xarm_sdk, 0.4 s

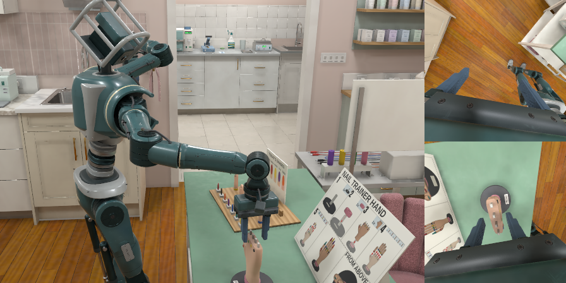R 208 -725 177, 0 -1 -100, -96 27 -1, 46. L 294 494 377, 0 0 -100, 0 -100 0, 110. Base. Camera -385 -1530 801, 46 82 -33, 87 -49 1
right.set_servo_cartesian([208.2, -724.6, 176.5, -179.6, -0.3, -105.8])
right.set_gripper_position(358)
left.set_servo_cartesian([294.1, 494.3, 376.8, -179.9, 0.0, -0.1])
left.set_gripper_position(850)
base.move(0.0, 0.0, 0.0)

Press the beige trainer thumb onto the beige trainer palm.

right.set_servo_cartesian([223.5, -697.5, 215.3, -180.1, 0.0, -105.8])
right.set_gripper_position(312)
left.set_servo_cartesian([294.1, 494.3, 376.4, -180.0, 0.0, -0.1])
